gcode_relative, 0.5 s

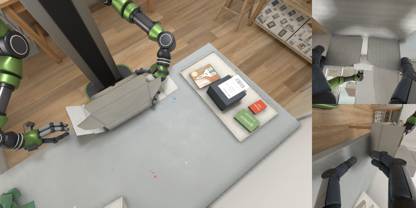R 419 -288 837, 13 86 -49, -9 50 86, 32, tips 0 -25 145, 12 24 147, -12 24 146. L 449 112 828, -9 -77 -63, 99 -11 0, 126, tips 0 93 134, 12 -91 135, -12 -93 134. Base. Camera 799 -14 1497, -34 17 -92, 58 81 -6

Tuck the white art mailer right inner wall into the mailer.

T1 G91 G1 X1.9 Y25.0 Z2.6 A0.0 B0.0 C0.0 S35.7
T1 M100 (thumb) 0.0 -1.7 -0.1
T1 M100 (index) 0.0 1.6 -0.1
T1 M100 (middle) 0.0 1.4 0.3
T2 G91 G1 X-0.4 Y0.2 Z0.2
